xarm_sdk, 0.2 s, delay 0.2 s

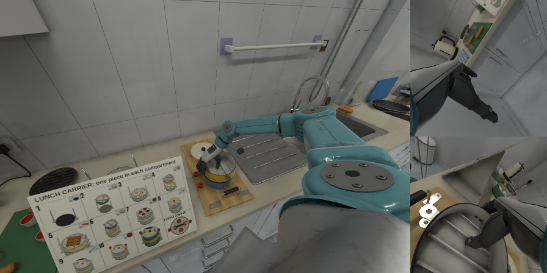R 423 -383 83, -1 -2 -100, 40 92 -3, 56, tips 16 10 125, 24 81 126, 7 81 125. L 219 585 98, 7 18 -98, -91 42 1, 72, tips 15 12 123, 15 -105 124, 6 -43 74. Base. Head -43 38. Camera 110 -59 631, 58 -54 -61, -68 -73 0
right.set_servo_cartesian([422.6, -383.3, 82.9, -178.4, -0.2, 156.7])
right.set_gripper_position(493)
right.move_thumb(15.5, 10.4, 124.5)
right.move_index(24.4, 81.0, 125.6)
right.move_middle(6.5, 81.1, 125.3)
left.set_servo_cartesian([219.1, 584.8, 97.6, 179.4, 11.3, -114.9])
left.set_gripper_position(635)
left.move_thumb(15.2, 12.3, 123.0)
left.move_index(15.2, -105.4, 123.8)
left.move_middle(6.2, -43.4, 74.3)
base.move(0.0, 0.0, 0.0)
head.move(-43.1, 37.9)

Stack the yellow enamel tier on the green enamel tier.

right.set_servo_cartesian([422.6, -383.7, 108.5, -178.4, -0.2, 156.7])
right.set_gripper_position(360)
right.move_thumb(17.5, 44.5, 117.3)
right.move_index(22.7, 64.0, 123.4)
right.move_middle(6.1, 63.0, 121.0)
left.set_servo_cartesian([218.9, 584.9, 97.6, 179.4, 11.3, -114.9])
left.move_thumb(15.3, 12.4, 123.1)
left.move_index(15.2, -105.5, 124.0)
left.move_middle(6.2, -43.4, 73.8)
base.move(0.0, 0.2, 0.0)
